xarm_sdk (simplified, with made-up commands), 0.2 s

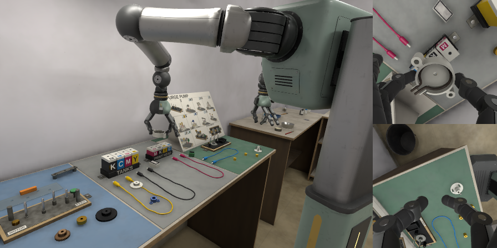R 460 -280 148, 1 0 -100, -100 -3 -1, 19, tips 0 -19 145, 23 102 129, 0 18 146, -23 102 129. L 516 299 125, 1 0 -100, 46 89 0, 51, tips 0 36 145, 23 -80 144, 0 -33 146, -23 -80 144. Base. Camera -362 702 427, 82 -51 -26, -51 -86 7
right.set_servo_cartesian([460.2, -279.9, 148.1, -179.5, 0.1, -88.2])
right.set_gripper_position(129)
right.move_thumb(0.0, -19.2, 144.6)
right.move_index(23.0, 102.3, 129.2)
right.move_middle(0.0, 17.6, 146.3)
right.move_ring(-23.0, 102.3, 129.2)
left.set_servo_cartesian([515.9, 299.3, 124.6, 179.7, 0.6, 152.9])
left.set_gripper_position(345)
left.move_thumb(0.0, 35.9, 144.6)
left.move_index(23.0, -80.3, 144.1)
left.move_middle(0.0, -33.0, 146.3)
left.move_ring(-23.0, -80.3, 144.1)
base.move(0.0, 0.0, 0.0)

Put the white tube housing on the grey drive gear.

right.set_servo_cartesian([460.4, -279.8, 147.7, -179.5, 0.1, -88.2])
right.set_gripper_position(132)
right.move_thumb(0.0, -19.5, 144.6)
right.move_index(23.0, 102.3, 129.1)
right.move_middle(0.0, 18.1, 146.4)
right.move_ring(-23.0, 102.3, 129.1)
left.set_servo_cartesian([466.6, 271.7, 123.2, 180.2, 0.2, 139.1])
left.set_gripper_position(247)
left.move_thumb(0.0, 22.3, 142.1)
left.move_index(23.0, -78.3, 145.1)
left.move_middle(0.0, -13.5, 141.8)
left.move_ring(-23.0, -78.3, 145.1)
base.move(0.1, 0.0, 0.0)
